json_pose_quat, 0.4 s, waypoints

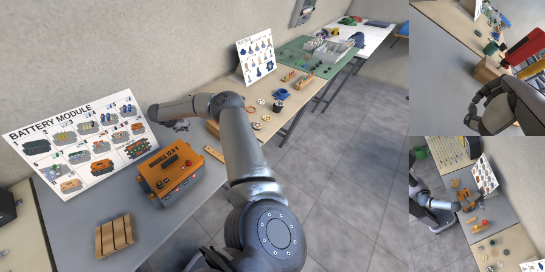R 537 -388 81, 13 -4 -99, -37 -93 -1, 0, tips 14 28 91, 16 45 92, 6 37 55, -8 35 49. Base. Head -48 49. Camera 103 -61 645, 44 -49 -75, -75 -66 0
{"arm": {"position": [0.537, -0.388, 0.081], "rotation": [0.010, 0.980, -0.186, 0.069], "gripper": 0.000, "thumb": [0.014, 0.028, 0.091], "index": [0.016, 0.045, 0.092], "middle": [0.006, 0.037, 0.055], "ring": [-0.008, 0.035, 0.049]}, "base": [0.000, 0.000, 0.000], "head": [-0.844, 0.847]}

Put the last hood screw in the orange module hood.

{"arm": {"position": [0.539, -0.386, 0.081], "thumb": [0.015, 0.032, 0.088], "index": [0.016, 0.041, 0.090]}, "base": [-0.021, -0.014, 0.002], "head": [-0.842, 0.845]}
